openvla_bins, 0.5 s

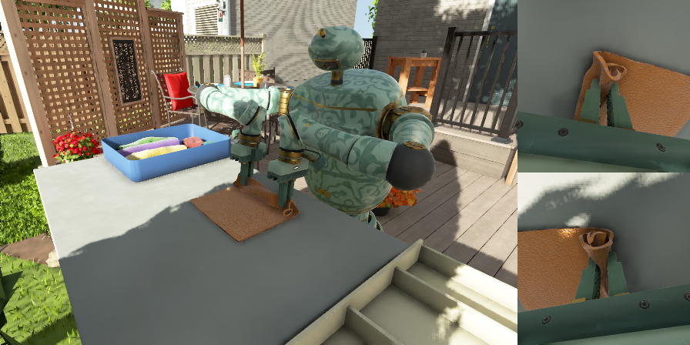R -40 26 957, -10 94 32, 68 -18 71, 11. L 72 81 829, -8 94 33, -73 17 -66, 10. Base. Camera 1232, 1 -92 -39

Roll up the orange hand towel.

131 117 125 162 145 89 14 140 113 132 162 144 90 12 128 128 128
